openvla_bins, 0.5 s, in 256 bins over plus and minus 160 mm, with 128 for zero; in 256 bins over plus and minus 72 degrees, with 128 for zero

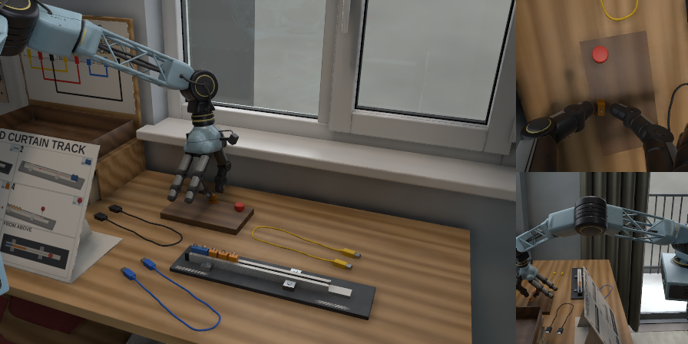R -122 43 1340, 11 96 25, -57 27 -77, 22, tips 0 -24 176, 30 125 157, 0 21 178, -30 125 157. Camera 666, 1 -91 -42

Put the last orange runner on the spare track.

125 133 133 128 128 128 8 128 131 128 128 128 128 128 124 128 128 128 128
